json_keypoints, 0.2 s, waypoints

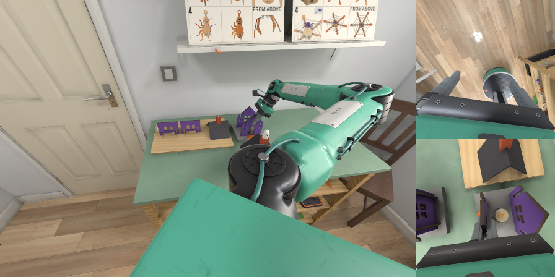R 171 -827 116, 35 24 -91, 56 -83 0, 6. L 598 343 321, 0 0 -100, 0 -100 0, 110. Base. Head -64 41. Camera 89 -77 620, 33 -68 -66, -90 -44 0
{"right": {"points": [128.9, -855.1, 224.7, 163.6, -816.0, 115.9, 178.0, -837.4, 115.9]}, "left": {"points": [598.2, 343.1, 440.9, 597.9, 278.1, 320.9, 597.9, 408.1, 320.9]}, "base": [0.0, 0.0, 0.000], "head": [-1.120, 0.721]}

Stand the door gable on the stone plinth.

{"right": {"points": [128.8, -853.6, 224.9, 161.6, -812.3, 115.9, 180.1, -839.8, 116.1]}, "left": {"points": [598.2, 343.4, 440.7, 598.1, 278.3, 320.8, 598.0, 408.3, 320.7]}, "head": [-1.111, 0.721]}
